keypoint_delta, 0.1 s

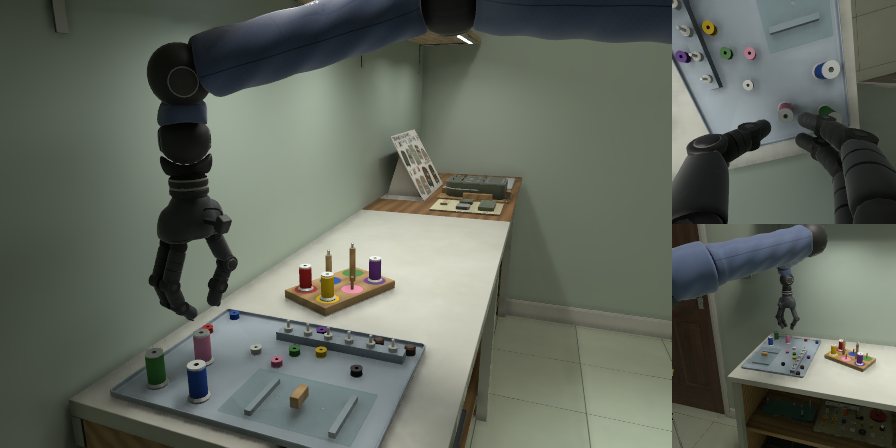R -229 332 763, 0 100 0, -65 0 -76, 33, tips 0 -29 177, 15 27 178, -15 27 178. Base. Camera 450, 0 26 97, 100 1 0

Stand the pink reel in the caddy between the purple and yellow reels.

R500504501497500496502499502t500500500i500500501m500500501 B500500500
